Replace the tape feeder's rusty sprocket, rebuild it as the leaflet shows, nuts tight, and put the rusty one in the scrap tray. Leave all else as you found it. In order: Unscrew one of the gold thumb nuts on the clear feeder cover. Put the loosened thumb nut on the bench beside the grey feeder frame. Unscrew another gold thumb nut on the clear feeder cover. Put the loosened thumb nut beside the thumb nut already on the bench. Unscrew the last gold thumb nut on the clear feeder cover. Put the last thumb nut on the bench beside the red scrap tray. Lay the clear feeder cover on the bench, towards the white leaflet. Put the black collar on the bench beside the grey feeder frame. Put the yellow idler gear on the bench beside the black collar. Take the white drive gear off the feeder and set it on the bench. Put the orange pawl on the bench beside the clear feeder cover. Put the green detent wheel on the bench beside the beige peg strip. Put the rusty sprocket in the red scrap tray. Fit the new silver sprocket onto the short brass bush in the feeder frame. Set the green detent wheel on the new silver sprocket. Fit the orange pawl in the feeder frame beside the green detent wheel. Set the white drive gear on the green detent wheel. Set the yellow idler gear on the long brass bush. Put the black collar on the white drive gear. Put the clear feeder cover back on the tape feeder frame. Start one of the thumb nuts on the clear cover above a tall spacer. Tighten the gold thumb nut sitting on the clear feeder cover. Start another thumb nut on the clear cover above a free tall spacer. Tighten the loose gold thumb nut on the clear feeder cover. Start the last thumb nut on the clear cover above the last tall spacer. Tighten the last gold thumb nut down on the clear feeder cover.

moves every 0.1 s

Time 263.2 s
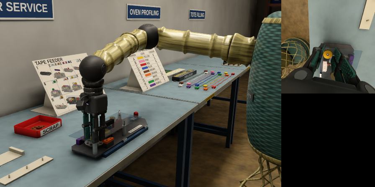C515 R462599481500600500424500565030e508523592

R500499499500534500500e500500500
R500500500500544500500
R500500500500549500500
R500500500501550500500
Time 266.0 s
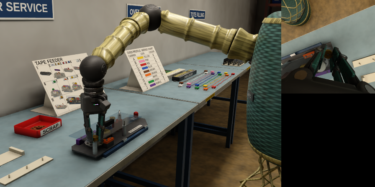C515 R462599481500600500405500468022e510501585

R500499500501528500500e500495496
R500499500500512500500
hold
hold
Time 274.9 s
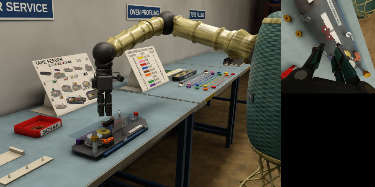C515 R464592533499600500529500404032e533508629

R505501551500475500500
R505501551501475500500e530511530
R505501551501476499500
R505501551501476499500
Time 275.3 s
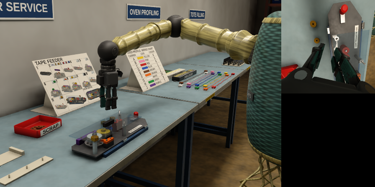C515 R465593556500600500563500422032e546513643

R504502550500476500500
R505509546500476500500
R505517540501477500500
R503527528501479500500
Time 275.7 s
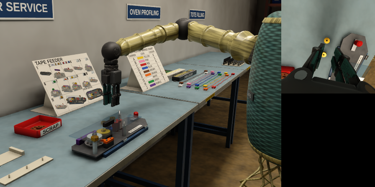C515 R466597577500600500586500449032e558517653

R501532515500482500500e503517504
R501527506500488500500
R500518502501495500500
R500507499
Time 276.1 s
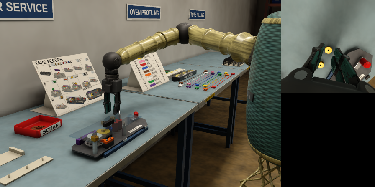C515 R466608581500600500594500467032e558522654

R501502498
hold
hold
R500499500
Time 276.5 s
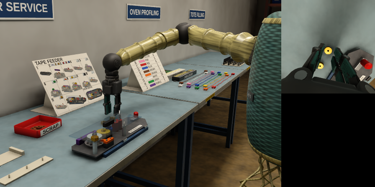C515 R467609581500600500594500466032e558522654

hold
hold
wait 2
R500503499
R500507499
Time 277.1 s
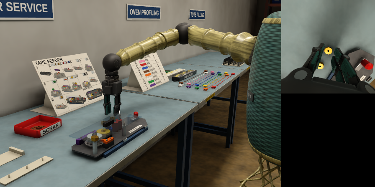C515 R466610581500600500594500466032e558522654

R500511499
R500513499
R501512499
R501509499
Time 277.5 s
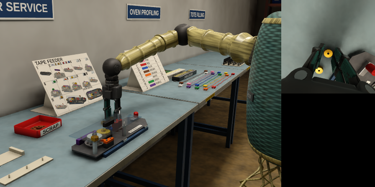C515 R467615581500600500594500466032e557524654

hold
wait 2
R500500500
R500500500500500500480
hold
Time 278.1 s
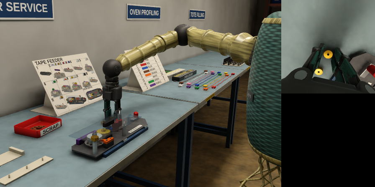C515 R467616581500600500594500466032e557524654

hold
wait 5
R500499499
hold
hold
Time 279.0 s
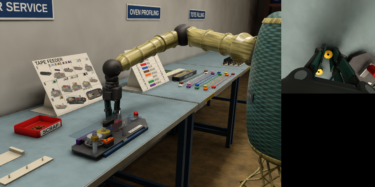C515 R466616581500600500594500466022e557524654

R501493499
R501485499
R500477499
R500471499500496500500
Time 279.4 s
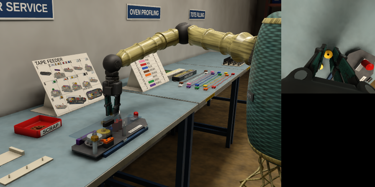C515 R467609581500600500594500467022e558522654

R501463494500478500500e504491501
R503460487500459500500e502491500
R506467474500449499500e494490495
R509477461500446499500e488489491
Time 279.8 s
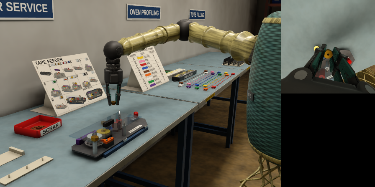C515 R469594573500600500596500529022e558517654

R511488454500445499500e482495488
R512494452500445500500
R513497451500445500500
R513498451500445499500
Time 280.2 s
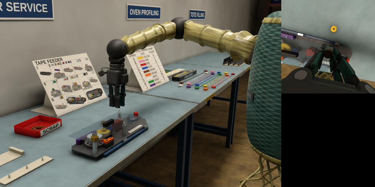C515 R476591552500600500542500591022e550515647

R513497450499444499500e476498481
R512497451499445499500e476501481
R512497453499446500500e476500480
R511498456499449500500e476499478
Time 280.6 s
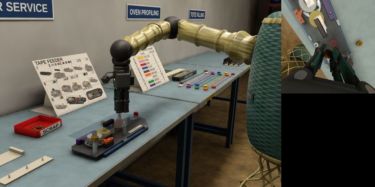C515 R482590531500600500461500592022e539514638

R509500464500458500500e480499481
R507504475500469500500e485502485
R504508486499480500500
R502511495499489500500
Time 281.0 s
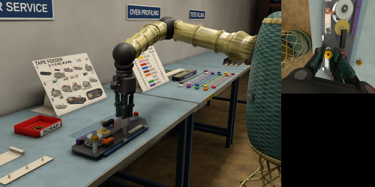C515 R485592522500600500427500568022e533515631

R501507499500495500500
hold
hold
hold
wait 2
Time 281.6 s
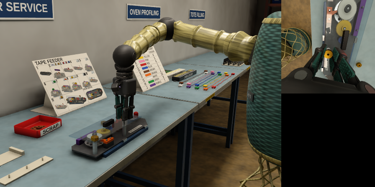C515 R485594522500600500425500566022e532515631

hold
R500501500
R499503500
R499504501
R500504500
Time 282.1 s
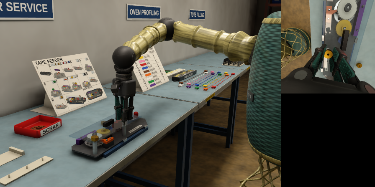C515 R484595522500600500425500567022e532516631

R501505500
R501505500
R500505500
R500505499
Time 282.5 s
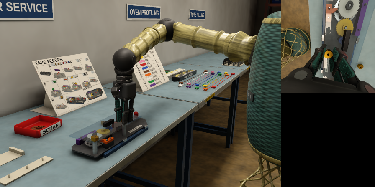C515 R485597522500600500425500567022e532517631

R500505499
R500504499
R500500499
hold
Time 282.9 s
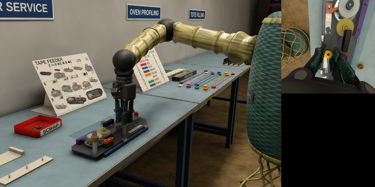C515 R485598522500600501425500567022e532517630

hold
hold
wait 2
R500500499499516500506
R500500499499533500500
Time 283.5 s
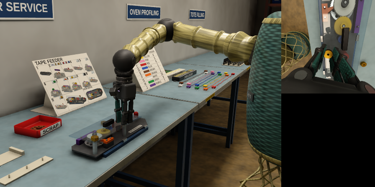C515 R485598522500600500438500578022e532517631

R500500499499543501500
R500500499499549501500e502499502
R500500499499551500500
R500500499499551500500
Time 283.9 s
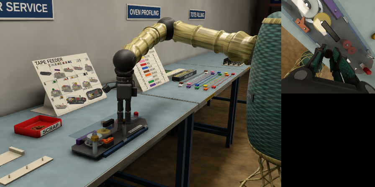C515 R485598522500600500506500600022e532515630

R500500499500551500500e500498500
R500500499500551500500
R500500499500551501500
R500500499500551500500e500499500
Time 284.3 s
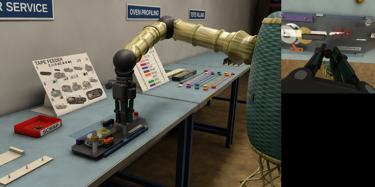C515 R485598522500600500574500567022e532514630

R500500499500551500500
R500500500500551501500
R500500500500551500500
R500500499500550500500e500496499
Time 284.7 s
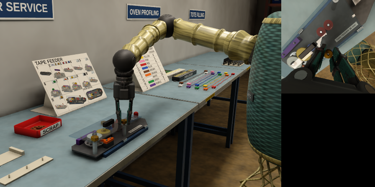C515 R484598522500600500600500495022e532512629

R501500499500550501500
R501500499500551500500e500499500
R501500499500551500500
R501500499500551500500
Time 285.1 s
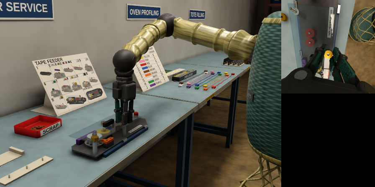C515 R484598522500600500569500427022e532511629

R501500499500551500500
R501500499500551500500e499497497
R501500499500551500500
R501500499500551500500
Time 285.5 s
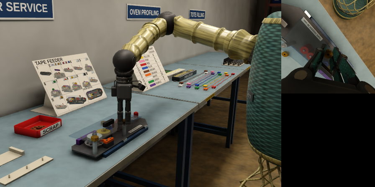C515 R484598522500600500497500400022e532508629

R501500499500551500500e499497497
R501500499500550500500
R501500499500550499500
R501500499500551499500
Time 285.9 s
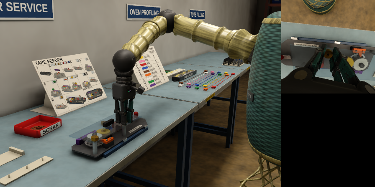C515 R484598522500600500428500430022e532506628

R501500499500551500500e500496498
R501500499500547500500
R501500499500542500500
R501500499500527500500
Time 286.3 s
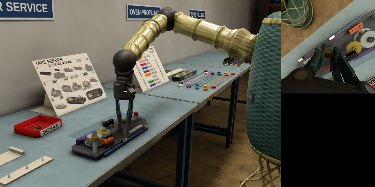C515 R484598522500600500401500490022e533503627

R501500499500511500500
hold
hold
R500500499
R500500499500500500500
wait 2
